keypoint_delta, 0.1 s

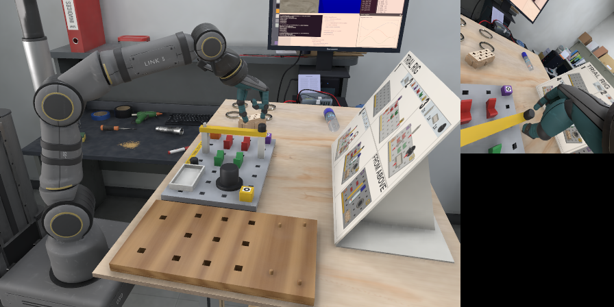R 55 312 829, 5 100 2, 91 -5 40, 19, tips 13 17 105, 13 62 106, 5 36 59. Base. Camera 438, 0 44 90, 100 1 0

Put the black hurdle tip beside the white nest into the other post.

R441499487491500500503501496t500500500i500500499m500500502
